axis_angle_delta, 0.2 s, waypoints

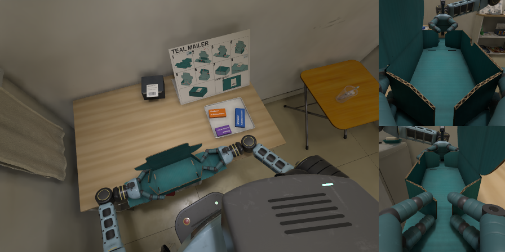R 313 -84 839, 14 96 -25, 99 -14 0, 18, tips 19 -19 130, 19 15 130, -19 19 131, -19 -19 131. L 348 139 832, -14 -97 -21, -99 14 0, 112, tips 19 77 126, 19 -71 128, -19 -68 129, -19 72 127. Base. Camera 152 75 1701, 38 -20 -90, -48 -88 -1

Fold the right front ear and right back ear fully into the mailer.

right position: 0.5 3.2 -0.2; rotation: 1.00 -0.10 0.00 0.5; gripper: 3.0; thumb: 0.0 -0.2 0.0; index: 0.0 1.1 0.1; middle: 0.0 0.2 0.0; ring: 0.0 -0.2 0.0
left position: 0.0 -0.1 -0.1; rotation: -0.87 -0.35 -0.36 0.2; thumb: 0.0 -0.3 0.2; index: 0.0 1.1 0.5; middle: 0.0 3.1 0.6; ring: 0.0 -3.4 0.8
base: 0.0 0.0 0.0
